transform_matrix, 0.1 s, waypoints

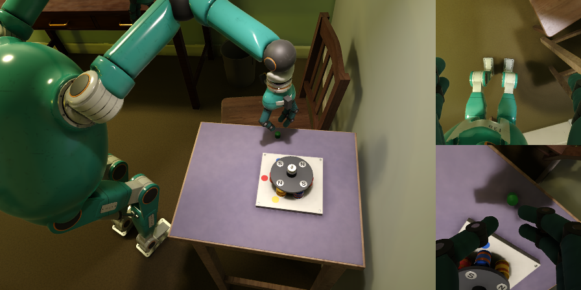R 383 -576 75, 0 -1 -100, 91 -40 0, 21, tips 0 -19 145, 12 18 146, -12 19 147. L 433 -77 208, 0 0 -100, 0 -100 0, 126, tips 0 75 145, 12 -74 147, -12 -74 147. Base. Camera -117 -849 768, 41 43 -80, 59 -79 -13
right matrix: 0.404 0.915 0.001 0.383 0.915 -0.404 -0.009 -0.576 -0.008 0.004 -1.000 0.075; gripper: 0.021; thumb: 0.000 -0.019 0.145; index: 0.012 0.018 0.146; middle: -0.012 0.019 0.147
left matrix: 1.000 0.000 0.000 0.433 0.000 -1.000 0.000 -0.077 0.000 0.000 -1.000 0.208; gripper: 0.126; thumb: 0.000 0.075 0.145; index: 0.012 -0.074 0.147; middle: -0.012 -0.074 0.147
base: 0.000 0.000 0.000

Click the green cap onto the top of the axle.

right matrix: 0.404 0.915 0.000 0.389 0.915 -0.404 0.000 -0.572 0.000 0.000 -1.000 0.043; index: 0.012 0.017 0.146
left matrix: 1.000 0.000 0.000 0.432 0.000 -1.000 0.000 -0.077 0.000 0.000 -1.000 0.208
